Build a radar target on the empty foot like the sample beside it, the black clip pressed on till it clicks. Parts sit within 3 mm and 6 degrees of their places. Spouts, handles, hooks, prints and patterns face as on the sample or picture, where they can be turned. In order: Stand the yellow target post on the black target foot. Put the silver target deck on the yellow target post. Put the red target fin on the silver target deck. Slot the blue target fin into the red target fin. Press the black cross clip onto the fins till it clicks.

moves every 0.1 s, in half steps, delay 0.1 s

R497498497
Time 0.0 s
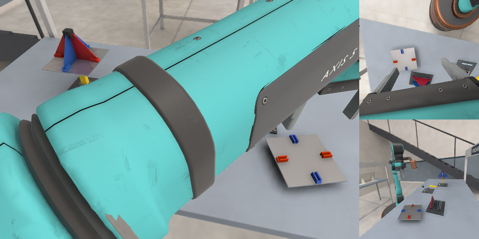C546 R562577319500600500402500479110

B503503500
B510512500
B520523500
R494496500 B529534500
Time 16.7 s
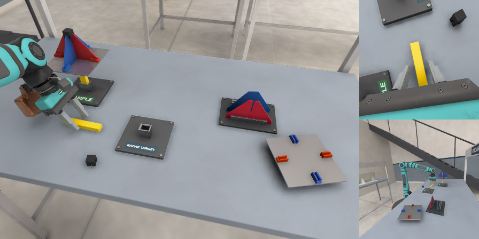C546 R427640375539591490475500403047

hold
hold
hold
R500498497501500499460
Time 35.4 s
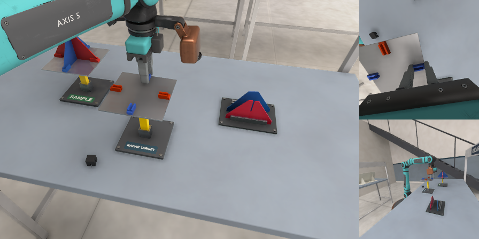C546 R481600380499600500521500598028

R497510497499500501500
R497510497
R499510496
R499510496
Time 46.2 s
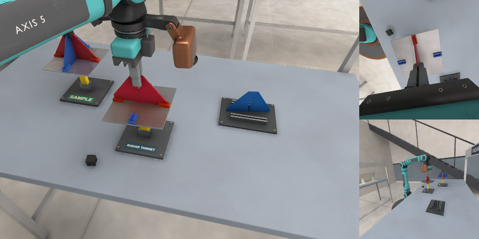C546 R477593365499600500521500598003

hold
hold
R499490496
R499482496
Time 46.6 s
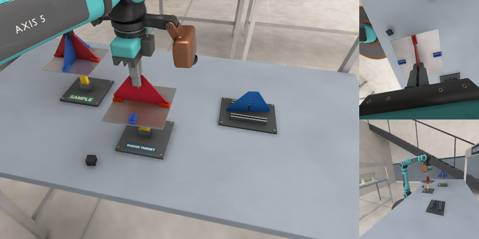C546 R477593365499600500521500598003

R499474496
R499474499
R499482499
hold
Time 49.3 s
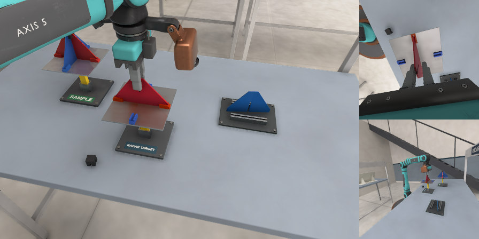C546 R478594364500600501521499598017

R499454499
R501444499500498500500
R518444502500496500500
R541452509501494501500
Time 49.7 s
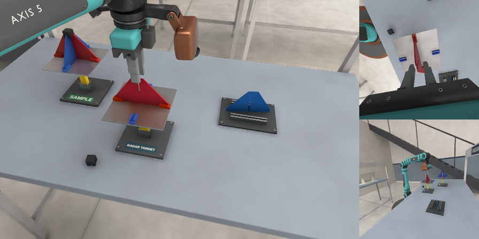C546 R479586365500600501520499598023

R574470522501492501500
R602490531
R620514539500494500500
R625534542499496499500
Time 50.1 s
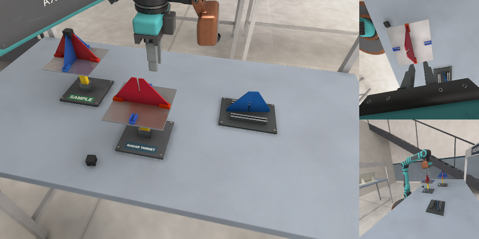C546 R494583370499600501516499599023

R623550542499496499500
R618558541499496496500
R616564541500494497500
R614566539500494497500
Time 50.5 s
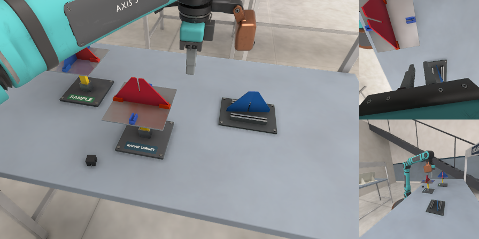C546 R515592377500600500513500599023

R616568538500494497500
R616570538500494497500
R614568536500492497500
R614566536500492500500
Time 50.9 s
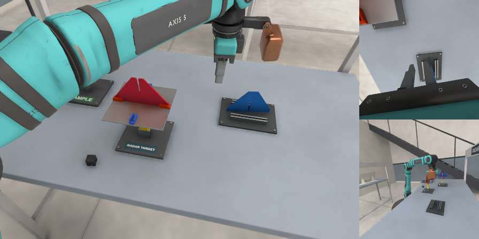C546 R535605384501600500509500600023

R609562533500492500500
R601556530501492501500
R577544522500492500500
R553530514500494500500
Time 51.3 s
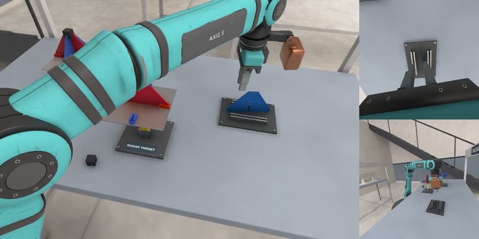C546 R552615389500600500505500600023

R528514507
R511504501501498499500
hold
hold
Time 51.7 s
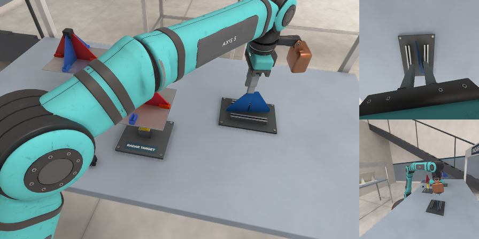C546 R556617390500600500503500600023

hold
R501504499
R503510500
R503514500499500501500
R501516499
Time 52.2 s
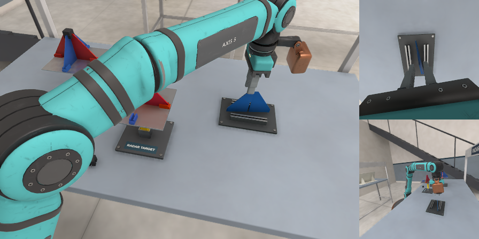C546 R557618391500600500503500600023

R499520499
R497526497
R497526497
R499524496
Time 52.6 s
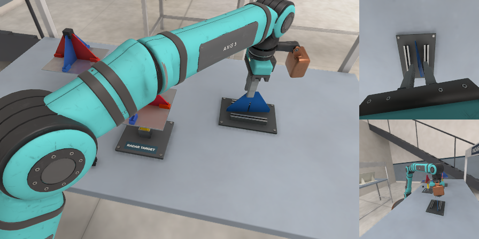C546 R557623391499600499503501600023

R500518497
R499510499
R499504499
hold
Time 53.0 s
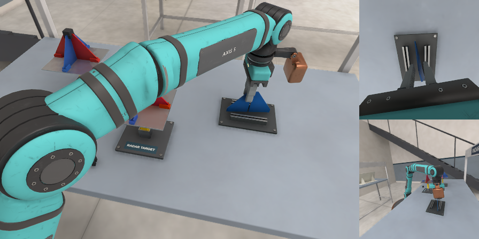C546 R557626391499600499503501600023

hold
R499496499501500499478
hold
hold
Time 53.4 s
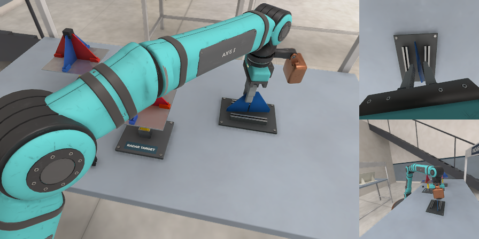C546 R557626391500600500503500600006

R497496497500500500500
hold
hold
R500496497
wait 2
R499486499
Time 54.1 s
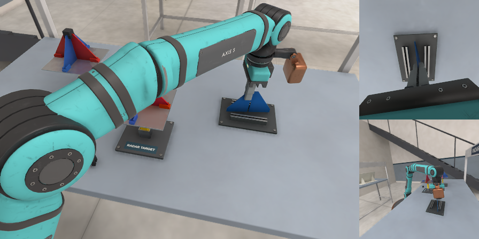C546 R557626391500600500503500600003

R497476497
R497460497500498500500
R493446495500494500500
R481432491500484500500
